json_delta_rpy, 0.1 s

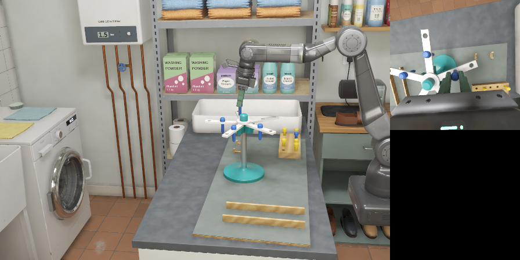R 627 -115 290, 18 -1 -98, -8 -100 0, 18. Base. Camera 544 1570 819, 15 -92 -36, -99 -14 -4

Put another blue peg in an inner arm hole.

{"arm": {"position": {"x": -0.6, "y": -0.2, "z": -10.0}, "rotation": {"roll": 0.2, "pitch": -0.1, "yaw": 0.0}, "grip": 0.00}}
